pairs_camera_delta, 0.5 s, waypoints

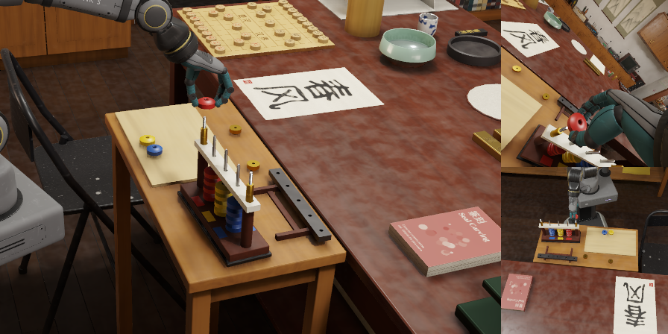R -81 -124 1562, -6 84 53, 97 -8 23, 29, tips 13 18 104, 20 60 106, 6 59 105. Base. Camera 944, 6 -85 -53

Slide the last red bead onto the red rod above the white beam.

position x=+16 y=+46 z=-24 rotation rx=-0.3 ry=+0.0 rz=-0.1 grip=-16 thumb thumb_x=+0 thumb_y=+3 thumb_z=+0 index index_x=-1 index_y=-3 index_z=-1 middle middle_x=+0 middle_y=-1 middle_z=+0 | base forward=+0 left=+0 turn_left=+0.0
